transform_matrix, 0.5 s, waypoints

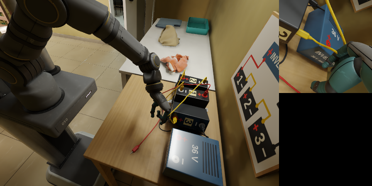R 510 87 105, -14 -30 -94, 89 -45 1, 20, tips 13 17 104, 12 62 105, 5 37 63. Base. Camera 532 -217 545, -22 67 -71, 95 32 2
matrix: 0.430 0.892 -0.143 0.510 0.839 -0.453 -0.301 0.087 -0.334 0.009 -0.943 0.105; gripper: 0.020; thumb: 0.013 0.017 0.104; index: 0.012 0.062 0.105; middle: 0.005 0.037 0.063
base: 0.000 0.000 0.000

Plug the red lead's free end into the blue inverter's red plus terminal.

matrix: 0.453 0.891 -0.028 0.527 0.888 -0.454 -0.070 0.120 -0.075 0.007 -0.997 0.121; gripper: 0.019; index: 0.013 0.061 0.105; middle: 0.005 0.037 0.062
